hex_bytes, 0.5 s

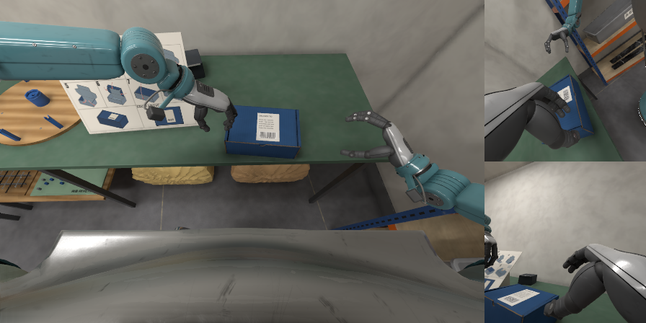R 286 393 277, -78 46 42, 1 -67 75, 73, tips 15 2 125, 21 90 125, 4 91 125. L -69 387 303, -4 100 -1, -98 -4 -22, 37, tips 15 -21 124, 21 -73 125, 4 -73 125. Base. Head 0 63. Camera 1367, 0 89 45, 100 0 0

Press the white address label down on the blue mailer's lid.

8128007F58008008003CE8008008008008008008008008008008008008008008009C0800800800800800800800800800800800800800800
